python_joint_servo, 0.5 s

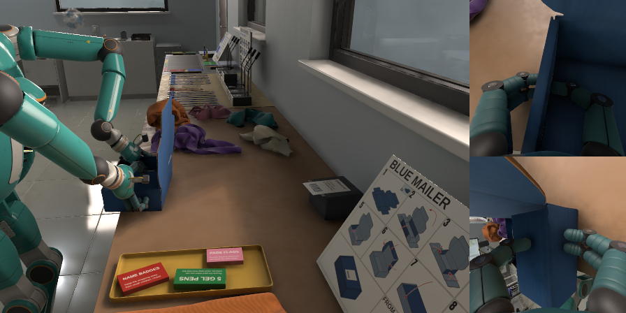R joints 82 63 -114 108 -62 -11 -55, 461 -113 64, 40 68 -61, -6 -64 -76, 47, tips 0 -33 129, 12 31 130, -12 31 131. L joints 90 33 -122 108 22 -69 -140, 481 123 12, 69 7 -72, 3 -100 -7, 5, tips 0 11 127, 12 -10 129, -12 -12 129. Torso joints 482. Base. Camera 584 -1135 576, 13 92 -38, 99 -14 0
right.servo_j([1.430, 1.092, -1.994, 1.877, -1.078, -0.186, -0.961])
right.gripper.move(0.047)
right.move_thumb(0.000, -0.033, 0.129)
right.move_index(0.012, 0.031, 0.130)
right.move_middle(-0.012, 0.031, 0.131)
left.servo_j([1.572, 0.583, -2.128, 1.877, 0.382, -1.206, -2.450])
left.gripper.move(0.005)
left.move_thumb(0.000, 0.011, 0.127)
left.move_index(0.012, -0.010, 0.129)
left.move_middle(-0.012, -0.012, 0.129)
torso.move(0.482)
base.move(0.000, 0.000, 0.000)

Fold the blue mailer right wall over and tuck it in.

right.servo_j([1.852, 0.753, -2.504, 1.972, -0.443, -0.545, -1.254])
right.gripper.move(0.043)
right.move_thumb(0.000, -0.033, 0.130)
right.move_index(0.012, 0.021, 0.131)
right.move_middle(-0.012, 0.032, 0.130)
left.servo_j([1.562, 0.581, -2.132, 1.869, 0.371, -1.201, -2.444])
left.gripper.move(0.000)
left.move_thumb(0.000, 0.001, 0.121)
left.move_index(0.012, 0.000, 0.124)
left.move_middle(-0.012, -0.002, 0.124)
